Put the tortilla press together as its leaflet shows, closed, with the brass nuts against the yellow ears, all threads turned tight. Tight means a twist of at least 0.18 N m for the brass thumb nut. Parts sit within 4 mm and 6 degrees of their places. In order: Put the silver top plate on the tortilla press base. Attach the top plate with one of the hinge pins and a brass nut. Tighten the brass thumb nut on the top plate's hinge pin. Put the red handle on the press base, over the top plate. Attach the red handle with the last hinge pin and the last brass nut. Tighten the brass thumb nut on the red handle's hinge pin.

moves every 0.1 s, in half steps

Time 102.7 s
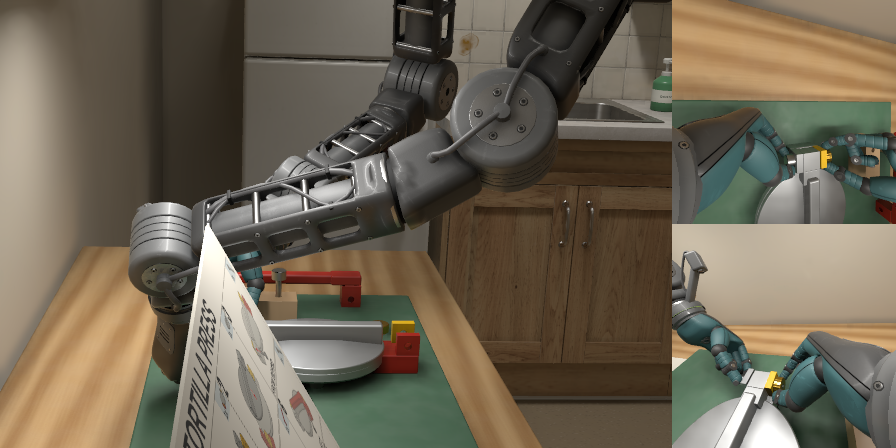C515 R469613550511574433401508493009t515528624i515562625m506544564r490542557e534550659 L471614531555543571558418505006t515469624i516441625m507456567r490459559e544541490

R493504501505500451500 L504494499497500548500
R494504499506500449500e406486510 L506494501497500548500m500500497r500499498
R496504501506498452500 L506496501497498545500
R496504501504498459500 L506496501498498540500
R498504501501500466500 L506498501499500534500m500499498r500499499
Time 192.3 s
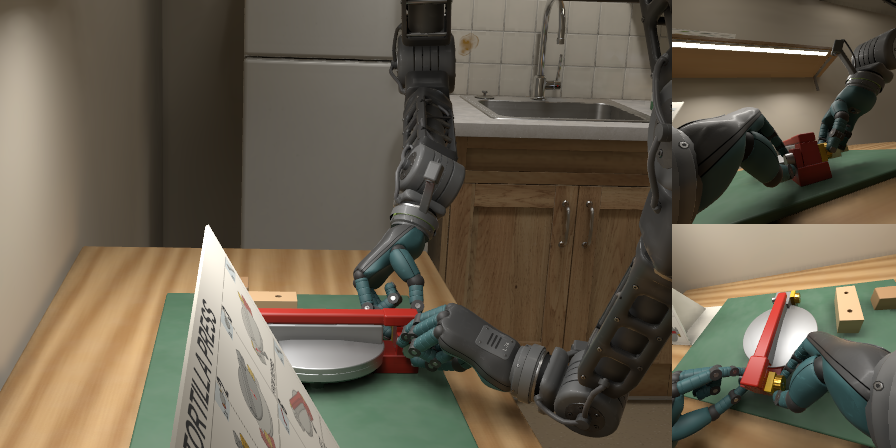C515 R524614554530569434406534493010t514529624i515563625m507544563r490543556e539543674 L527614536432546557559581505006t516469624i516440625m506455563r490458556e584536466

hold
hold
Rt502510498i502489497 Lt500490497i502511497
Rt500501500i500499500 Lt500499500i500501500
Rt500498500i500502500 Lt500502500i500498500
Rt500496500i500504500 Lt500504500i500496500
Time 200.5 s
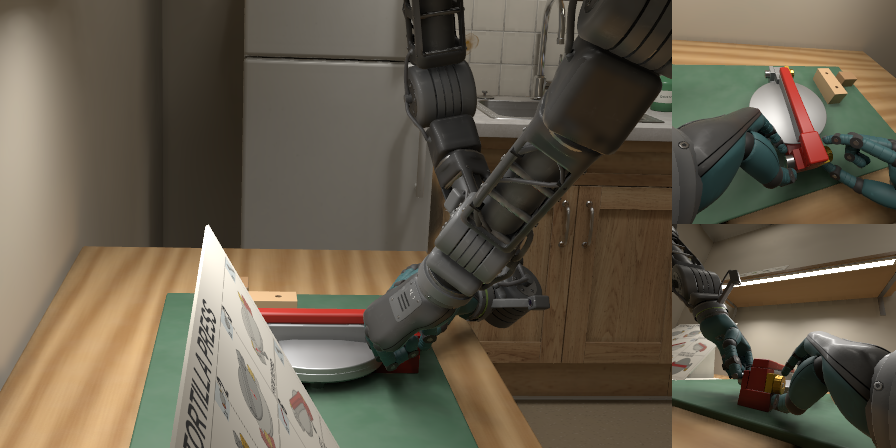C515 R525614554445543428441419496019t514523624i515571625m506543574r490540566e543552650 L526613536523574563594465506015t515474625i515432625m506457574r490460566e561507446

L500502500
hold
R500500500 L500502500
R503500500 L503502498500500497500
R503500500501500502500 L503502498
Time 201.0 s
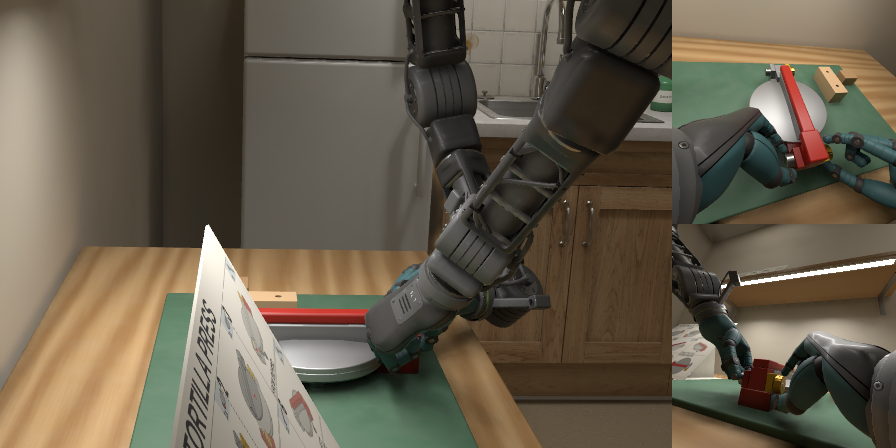C515 R525614554446544428441420496019t515523624i515571625m506543574r490540566e543552650 L526614536524574563593464507015t515474625i515433625m506457574r490460566e560507446

hold
hold
hold
Rt500501500 Lt500498500i500501500
Rt500505500i500496500 Lt500494500i500505500
hold
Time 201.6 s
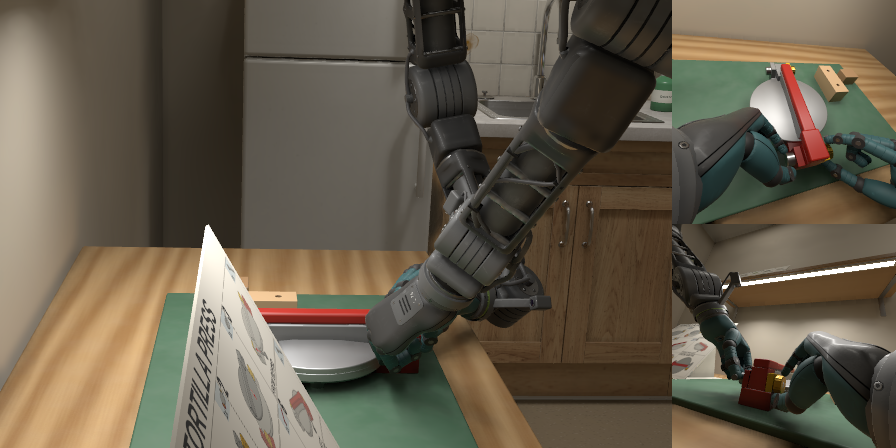C515 R525614554445544429441419496016t515526624i515569625m506543574r490540566e543552650 L527614536525574563593464507010t515471625i515435626m506457574r490460566e560507446

Rt500504500i500495500 Lt500494500i500505500
Rt500504500i500495500 Lt500499500i500505500
Rt500504500i500495500 Li500505500
Rt501500500i500499500 Lt501493498i501506498
Rt501508498i501492498m500500499r500500499 Lt501484495i502511496m500500497r500499498
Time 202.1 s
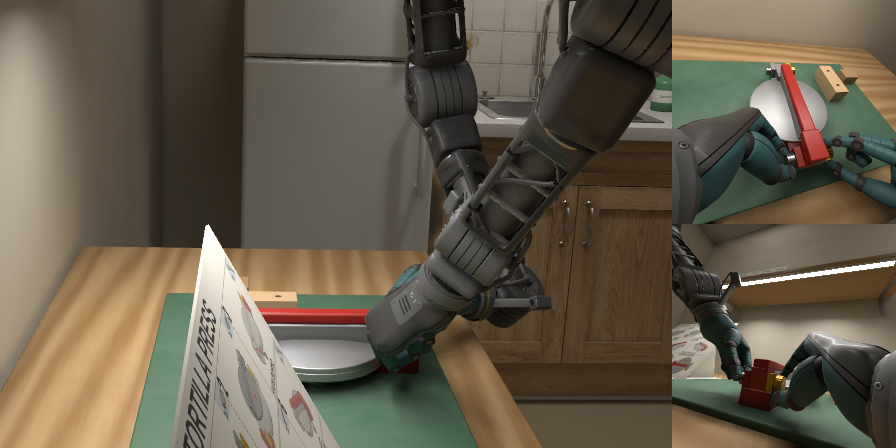C515 R525614554445544429441419496012t515528625i515566626m506543574r490540566e543552650 L527614536524574563593464507006t515469625i516439626m506457574r490460566e560507446

Rt502515495i502485495m500500497r500500497 Lt502477492i503517493r500500497
Rt502520493i503481493 Li503518493m500500497r500500497
Rm500500497r500500497 Li503519493m500500497r500500497
R497498500500500487500t502520494i503481494m500500497r500500497 L501500502499500511500m500500497r500500497e526512500
R496496501501500469500m500500497 L504498502497500532500m500500497r500500497
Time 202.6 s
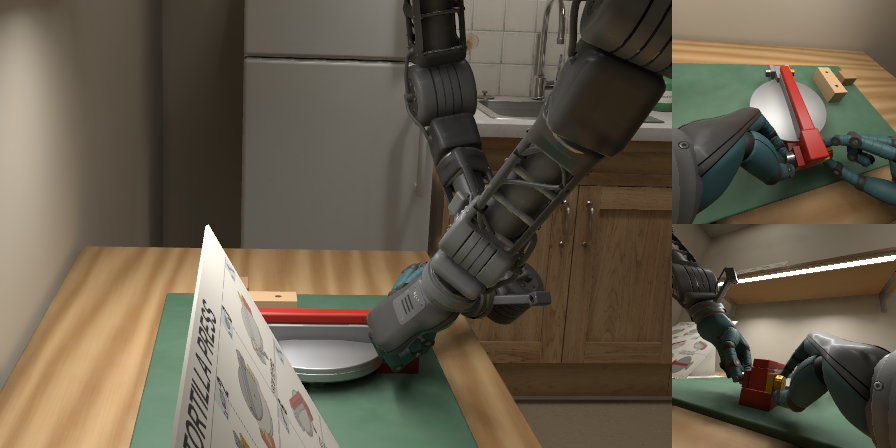C515 R525614554448547429436423495009t515529624i516564625m506544569r490540561e543551651 L527614536520576562595469507005t515468624i515439625m506456569r490460561e562508446

R496496501504500456500m500500497r500501497 L507498502497498545500
R496496501504500454500 L507498499497498548500m500500497r500499497e602538514
R494496499503500452500m500500497r500501497 L506500498495500549500
R493496501503500452500 L506500498495500552500e545528518
R493496501504500444500m500500497r500501498 L507500499494500558500m500500497r500499498
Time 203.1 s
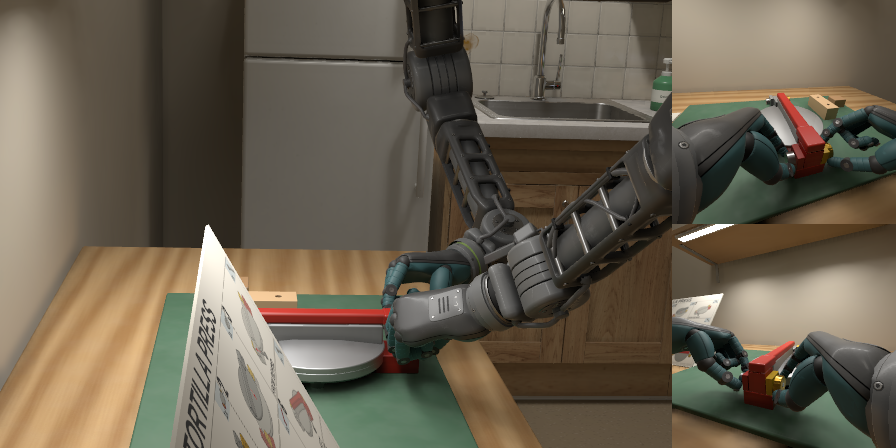C515 R525614554474567431409458494009t515530624i516564625m506544565r490541557e543547664 L527614536484579560599515508005t516467624i515439625m506456566r490459557e584517449

R490498500505500438500 L508500501496500564500
R490498500506500437500 L508502501496500566500
R492498499506500439500m500501499r500501499e519482528 L508502501495500562500m500499499r500499499
R492500499503500442500e522484518 L508504501496500559500e485550542
R493500501503500445500 L508504501496500556500
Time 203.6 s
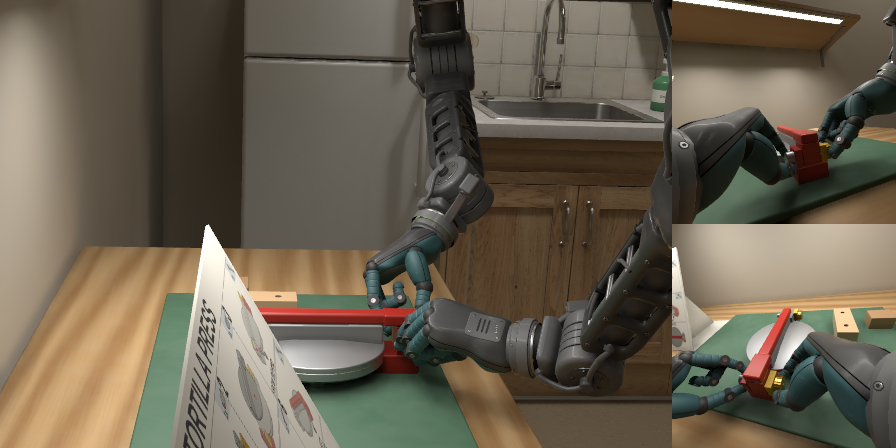C515 R524614554515573433401513493010t514529624i516564625m506545563r490543556e546542672 L527614536443559557575566506005t516467624i515438626m506455563r490457555e584529458

R492500499503500449500 L504504502497500551500
R494500499503500465500 L504502502497500535500
R497500500502500483500 L503500500498500517500
R500502500
hold
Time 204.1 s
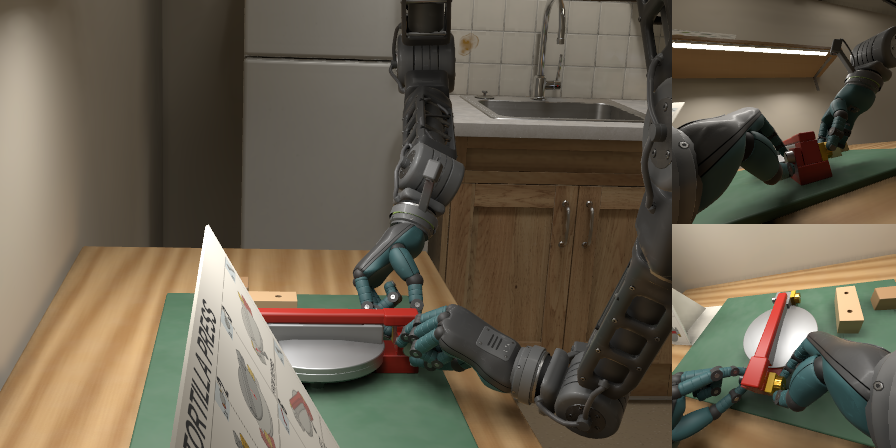C515 R524613554530569434406534493010t514529624i516563625m506545563r490543556e539543674 L527614536432547556559581505005t516466624i515438626m506455563r490457555e582536466

Ri503483494 Lt500482494
Rt502510498i501492498 Lt500491497i501509497
Rt500499500i499500500 Lt500501500i500499500
Rt500498500i500502500 Lt501502500i500498500
Rt500496500i500504500 Lt501504500i500496500
Rt500496500i500506500m500500502r500499503 L500500500t500506500i500495500m500501503r500501503
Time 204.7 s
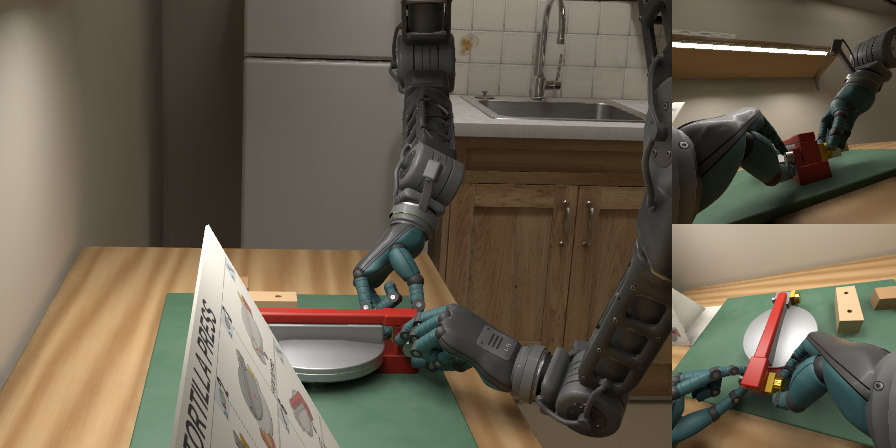C515 R524613554530570435406534493014t514526625i516566625m506545563r490543556e539543674 L528614536432547556559580505009t516469624i515435626m506455563r490457555e583536466

Rt501497500m500499507r500498506 Lt500506500m500500504r500501505
Rm500498508r500497507 Lt499504500i500499499m500502507r500501505
Rm500499507r500499506 Lt500501500m500502505r500501506
R500500500499500511500m500500505r500500504 L497498500501500489500i500501500m500502504r500501505
R503500500498500530500i499501500m500500502 L496496501504500469500m500500502r500501505
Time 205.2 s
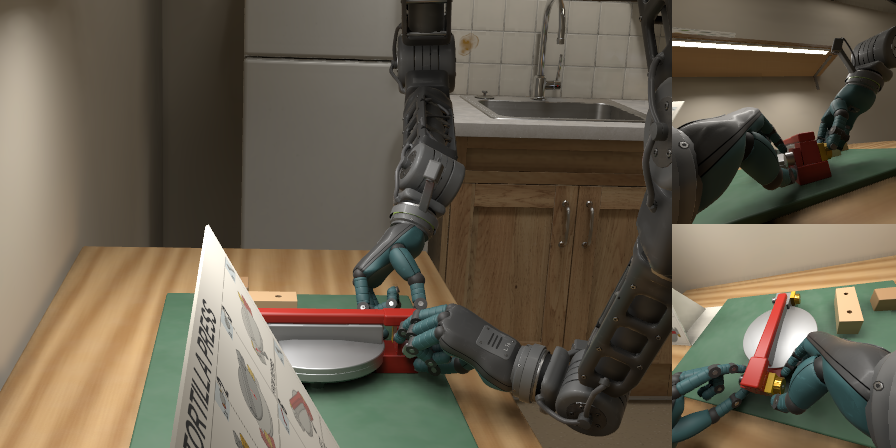C515 R523613554528570434405531493019t515523625i515570625m506543572r490540564e540543674 L527614536433549556562579506015t515475624i515432625m507458570r490459563e583535465

R507500499497500545500m500501502e559496492 L496494498503500452500m500500502
R510500500496500554500r500500501e533500487 L496494498503500445500
R508500501496500556500e493510485 L492494499504500444500m500499502
R507500499494500561500i500499500e466520476 L490496500504500441500
R507500499495500565500e469524466 L490498497505500438500
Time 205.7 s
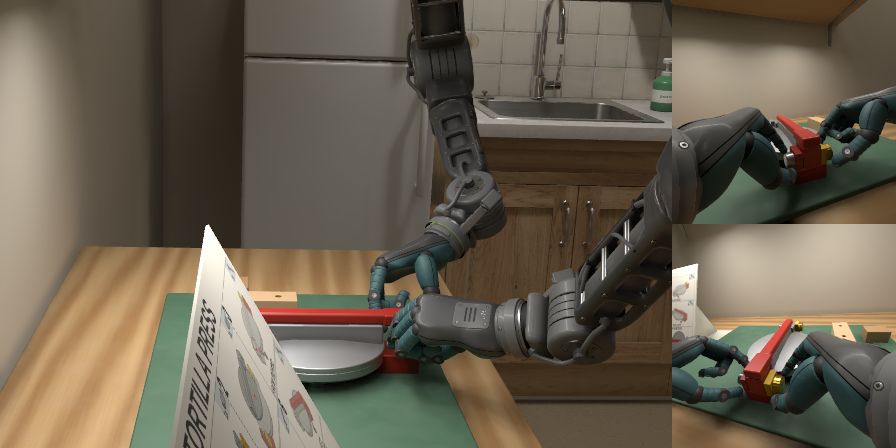C515 R524614555493573432402484493019t515523625i515571625m506544574r490541566e544544670 L527614536464573558592539508015t516474624i515432626m507457573r490460566e586523453

R507500499494500563500 L492498496505500438500m500499502
R507502499494500558500 L494498499506500442500
R507504499497500551500 L492498503506502449500e456470479
R504504499497500548500 L491498502506502452500e419466477
R504504499496500546500 L492500499503500452500e400462482
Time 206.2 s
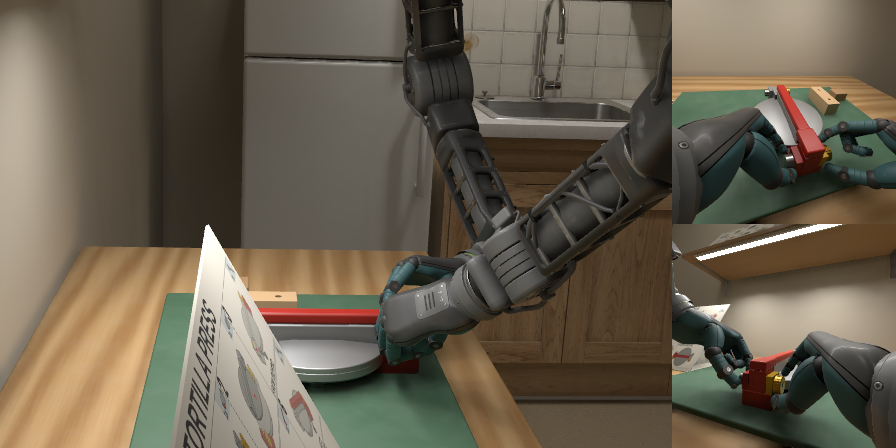C515 R525614555458557430423437494019t515523625i515570625m506544574r490541566e543549658 L526613536504578562599490507015t516474624i515432626m507457574r490460566e577514447

R504504499496500546500 L496502501503500452500
R504504499498500537500 L496504498500500462500
R500502500 L498504497500500480500
Rt500501500
R497502500500500500500
